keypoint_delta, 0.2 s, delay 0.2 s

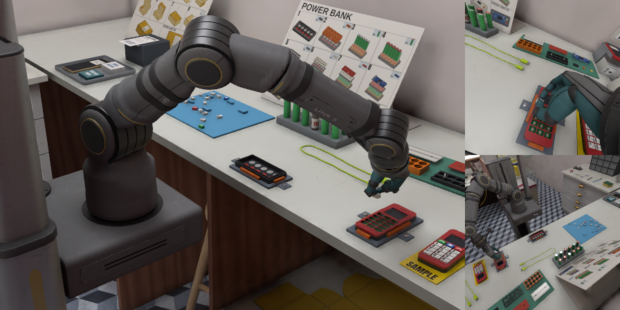R 273 580 1025, -31 91 28, 85 13 52, 0, tips 14 29 91, 16 46 92, 5 37 58. Base. Camera 640, 0 44 90, 100 0 0

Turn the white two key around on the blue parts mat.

R517530480491499492497500499t501503498i500497499m500500501 B500500500
